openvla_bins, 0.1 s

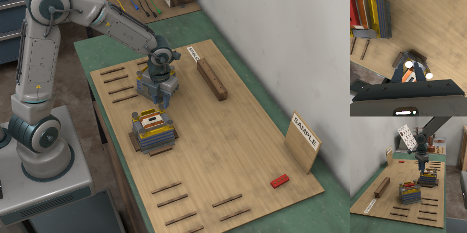R -47 -48 1376, 1 65 76, 86 38 -34, 29. Base. Camera 1138, -1 -66 -76

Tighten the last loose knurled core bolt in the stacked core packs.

127 127 126 128 108 105 68 128 128 128
